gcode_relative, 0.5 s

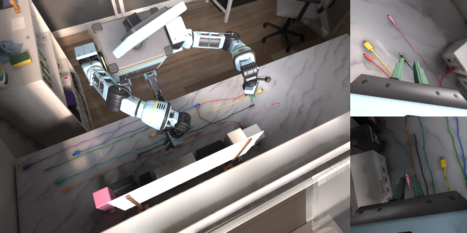R 606 -46 81, 0 -43 -90, -100 0 0, 19. L 555 529 100, 33 26 -91, 64 -77 1, 25. Base. Camera 982 -166 1069, -45 21 -87, 42 91 0

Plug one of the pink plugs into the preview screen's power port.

T1 G91 G1 X9.7 Y5.1 Z-59.0
